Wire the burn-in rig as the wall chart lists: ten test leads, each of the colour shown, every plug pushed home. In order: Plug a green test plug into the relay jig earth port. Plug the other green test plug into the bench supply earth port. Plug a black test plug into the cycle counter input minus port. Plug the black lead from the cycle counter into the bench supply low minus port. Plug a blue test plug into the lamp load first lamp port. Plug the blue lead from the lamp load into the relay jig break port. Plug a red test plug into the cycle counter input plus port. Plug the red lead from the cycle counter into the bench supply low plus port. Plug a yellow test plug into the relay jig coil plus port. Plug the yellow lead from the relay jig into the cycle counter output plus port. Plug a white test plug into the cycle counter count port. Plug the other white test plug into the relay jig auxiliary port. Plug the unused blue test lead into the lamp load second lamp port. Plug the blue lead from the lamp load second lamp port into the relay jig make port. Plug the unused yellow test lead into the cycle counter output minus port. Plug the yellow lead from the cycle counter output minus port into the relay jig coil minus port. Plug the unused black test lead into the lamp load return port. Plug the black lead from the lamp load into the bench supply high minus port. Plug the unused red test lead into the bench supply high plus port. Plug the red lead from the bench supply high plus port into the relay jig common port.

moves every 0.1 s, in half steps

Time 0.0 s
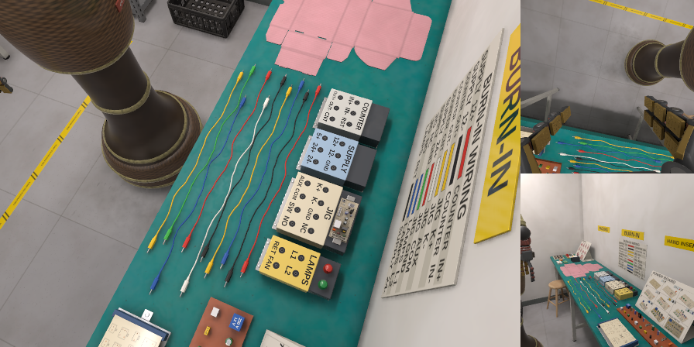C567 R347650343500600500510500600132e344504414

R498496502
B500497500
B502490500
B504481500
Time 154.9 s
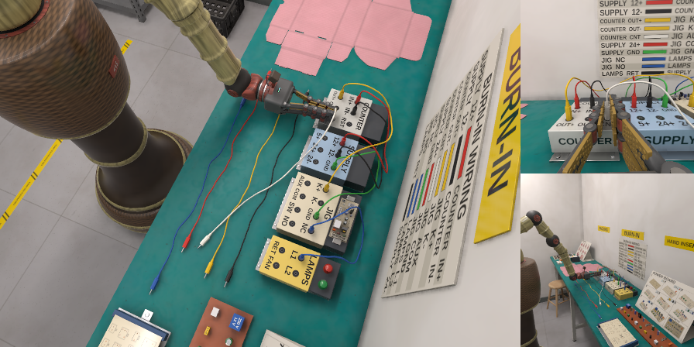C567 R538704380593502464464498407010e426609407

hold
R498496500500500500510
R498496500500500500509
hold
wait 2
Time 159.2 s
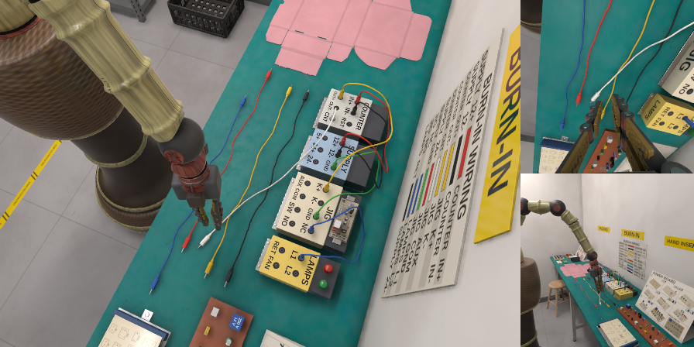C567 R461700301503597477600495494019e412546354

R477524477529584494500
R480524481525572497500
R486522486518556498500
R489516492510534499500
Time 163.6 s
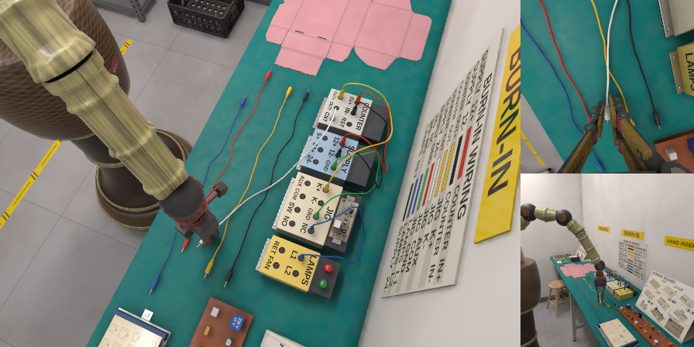C567 R457713296500600497577498436010e413559342

R534400515499512480500
R544390522502518472500
R549384525502520468500
R553386525504522466500
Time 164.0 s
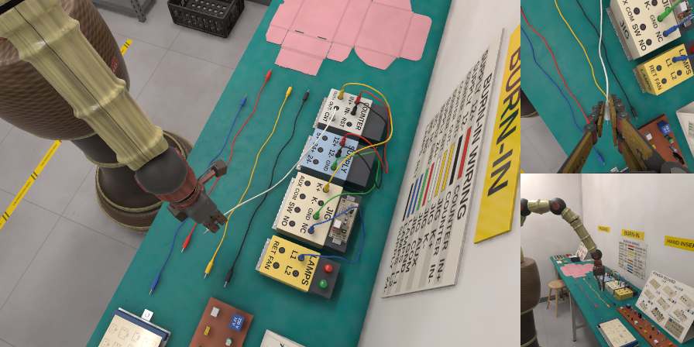C567 R466691300518598495567484427010e406541349

R555388527505522464500
R555388525507520463500
R557388526509520463500
R563390526509520465500
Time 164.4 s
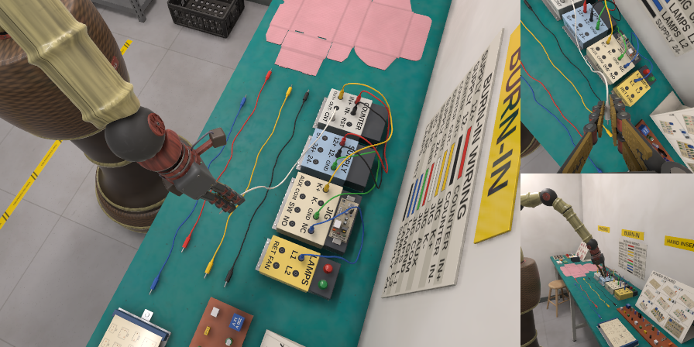C567 R478668306542590494549472417010e397528359

R569394525511518465500
R576398524513516465500
R580400523513516465500
R580400523513516465500
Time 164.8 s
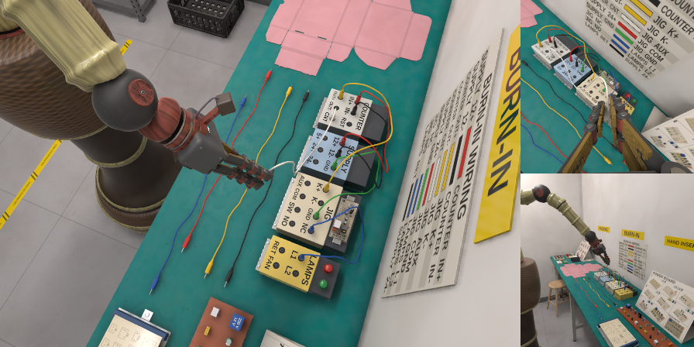C567 R494646311562578494530469410010e392524367

R580400523515514466500
R580400523515514466500
R582410519514514468500
R587424513512514467500
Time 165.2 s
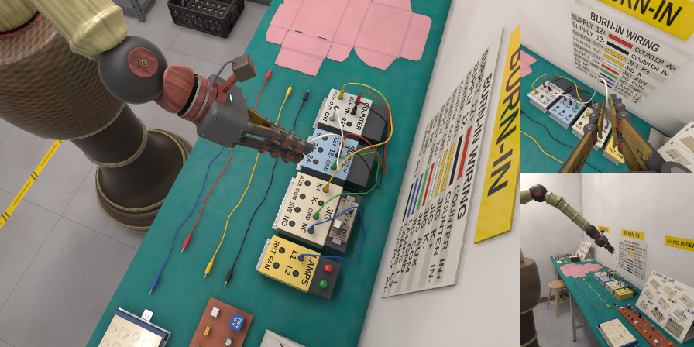C567 R511626315578562494513474404010e391523373

R597448501510516467500
R605472488506520469500
R612494478504522468500
R615508473502522468500
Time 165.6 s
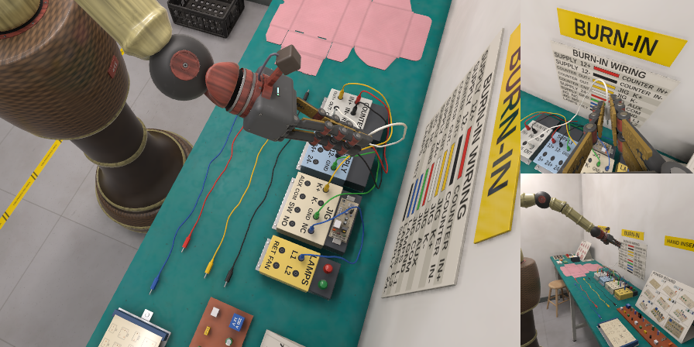C567 R534619313589544487496479402010e398536373

R604526473502520468500
R588540477502518468500
R562564486504514470500
R539584493506510472500
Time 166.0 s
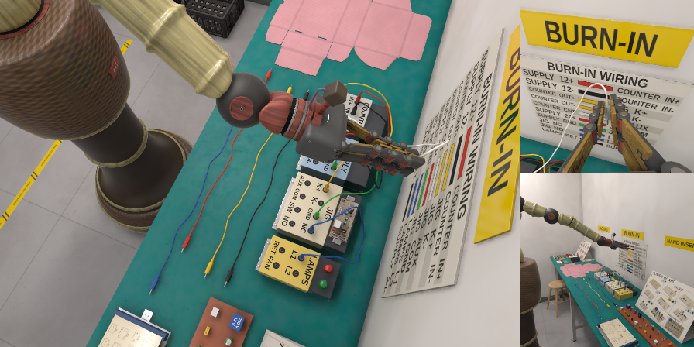C567 R554629307594526477480485403010e409563371

R523604497508506473500
R512616502509504475500
R501620506507504477500
R488612513507502479500
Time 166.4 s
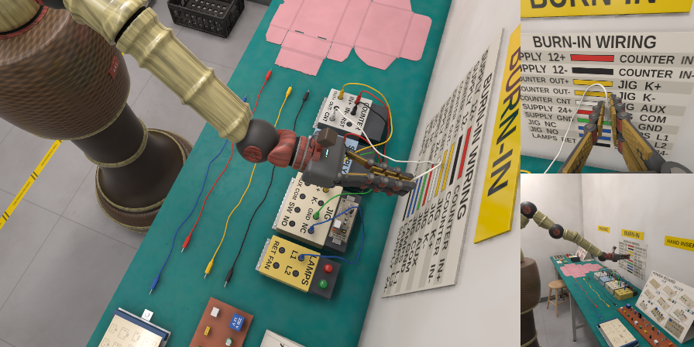C567 R558652306596511475476495403010e414589369

R466598526504502484500
R444580539503500490500
R421558552503500494500
R406538558
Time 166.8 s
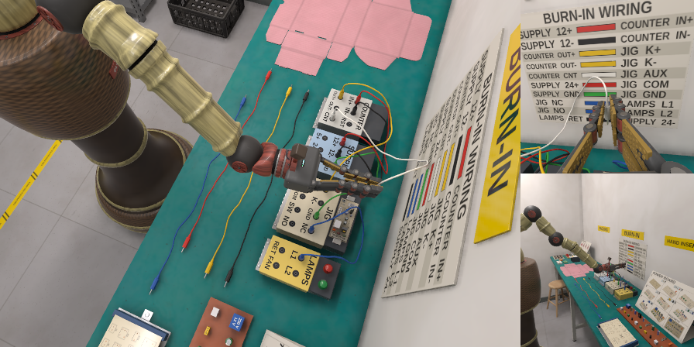C567 R548671313597504475475500403010e411600372

R397524559
R396514557
R396514555
R403518550
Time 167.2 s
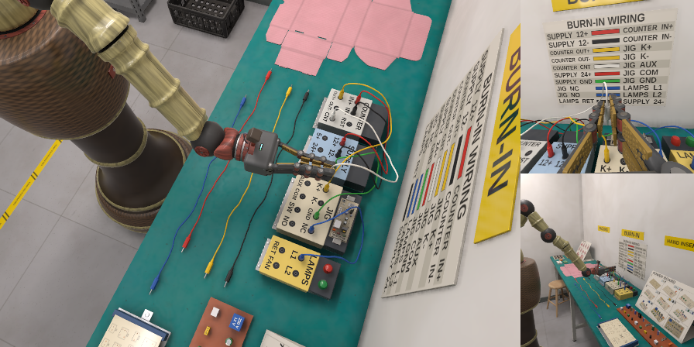C567 R526675325597504474474500403010e402591376

R422540542
R448554529
R476570515
R497572504
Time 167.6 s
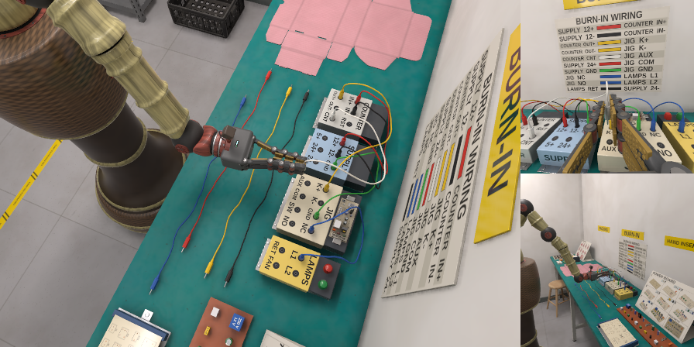C567 R514686331597503475475500403010e403593375

R510560497
R515540496
R515518496
R510504497
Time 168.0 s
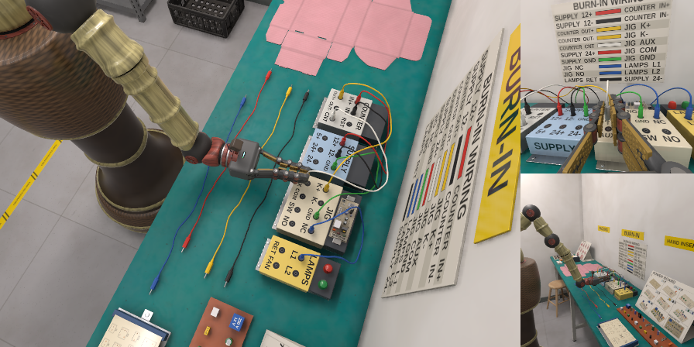C567 R517697330597503475475500403010e406603374

Re559480467
Re557478469
R498498502
hold
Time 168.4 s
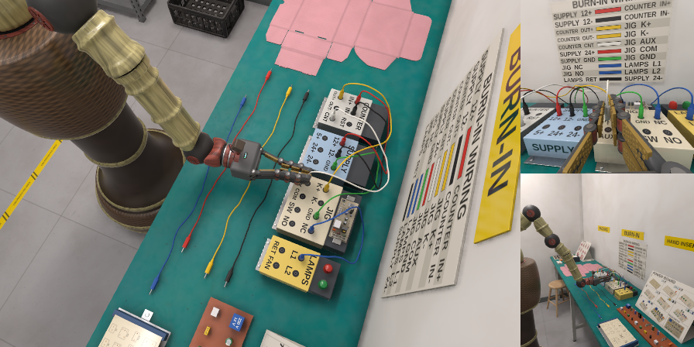C567 R518697330597504475475500403010e406603373

Re555480469
hold
R497498504
R497506504496500499500
R497514504494500497500
